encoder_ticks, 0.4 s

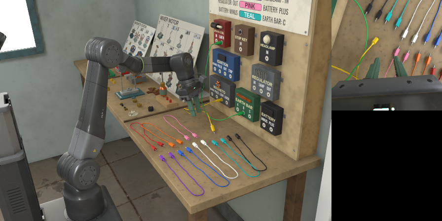R joints -22 32 72 -17 75 87, 601 90 903, 14 -24 -96, -87 -49 0, 34. Torso joints 261. Base. Camera -46 -1096 1541, 36 83 -42, 91 -42 -6
1792,2407,2868,1860,2901,3043,34,261,0,0,2048

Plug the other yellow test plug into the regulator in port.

1864,2439,2813,1960,2944,3115,34,261,0,0,2048
